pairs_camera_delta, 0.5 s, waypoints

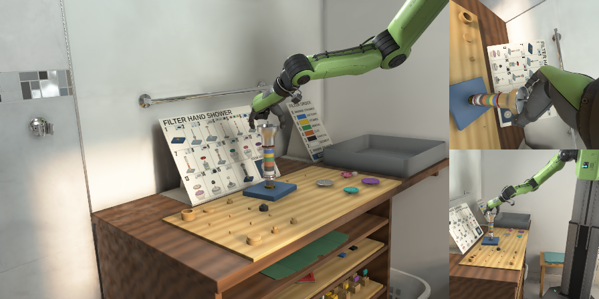R 134 -76 1251, 18 69 71, -97 0 25, 52, tips 15 1 125, 15 93 125, 6 44 74, -10 40 66. Base. Camera 427, -6 -98 -21

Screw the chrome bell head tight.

position x=+3 y=+2 z=+0 rotation rx=+4.5 ry=-45.5 rz=-8.8 grip=+1 thumb thumb_x=+0 thumb_y=-1 thumb_z=+0 index index_x=+0 index_y=+1 index_z=+0 middle middle_x=+0 middle_y=+0 middle_z=+0 ring ring_x=+0 ring_y=+0 ring_z=+0 | base forward=+0 left=+0 turn_left=+0.0
